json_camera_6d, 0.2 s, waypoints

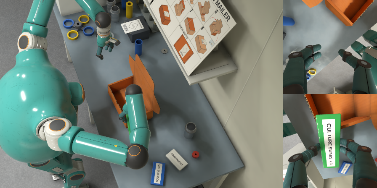R -43 122 1741, -5 54 84, 99 -11 13, 44, tips 0 -30 145, 12 31 146, -12 31 146. L -181 -204 1848, -5 53 85, -49 73 -48, 45, tips 0 31 145, 12 -30 146, -12 -30 146. Base. Camera 1662, 4 -53 -85
{"right": {"position": [-0.043, 0.122, 1.741], "rotation": [-0.162, -0.832, 0.530, 0.986, -0.112, 0.126], "gripper": 0.044, "thumb": [0.000, -0.030, 0.145], "index": [0.012, 0.031, 0.146], "middle": [-0.012, 0.031, 0.146]}, "left": {"position": [-0.181, -0.204, 1.848], "rotation": [0.872, 0.435, -0.223, -0.487, 0.728, -0.482], "gripper": 0.045, "thumb": [0.000, 0.031, 0.145], "index": [0.012, -0.030, 0.146], "middle": [-0.012, -0.030, 0.146]}, "base": [0.000, 0.000, 0.000]}

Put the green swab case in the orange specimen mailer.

{"right": {"position": [-0.047, 0.076, 1.768], "rotation": [-0.306, -0.806, 0.507, 0.951, -0.235, 0.201], "gripper": 0.029, "thumb": [0.000, -0.003, 0.136], "index": [0.012, 0.008, 0.140], "middle": [-0.012, 0.008, 0.140]}, "left": {"position": [-0.181, -0.205, 1.848], "rotation": [0.872, 0.435, -0.224, -0.487, 0.728, -0.483], "gripper": 0.045, "thumb": [0.000, 0.032, 0.145], "index": [0.012, -0.030, 0.146], "middle": [-0.012, -0.030, 0.146]}, "base": [0.000, 0.000, 0.000]}
